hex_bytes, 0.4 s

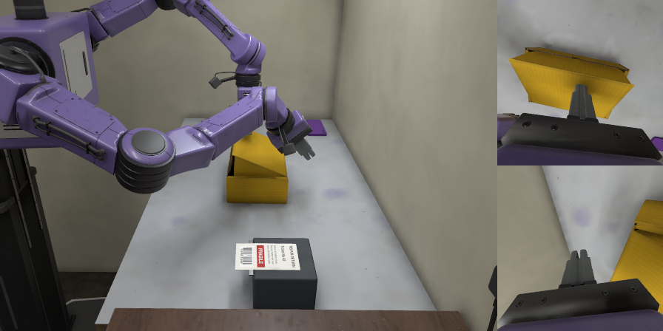R 157 426 975, 57 73 38, -77 63 -5, 4. L -1 400 1065, -1 99 -11, 2 11 99, 0. Base. Camera 548, 0 43 90, 100 -1 0

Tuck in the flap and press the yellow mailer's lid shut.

B2F8AC5A99DA686558E1C86E82C9A9800800800FEA800800800
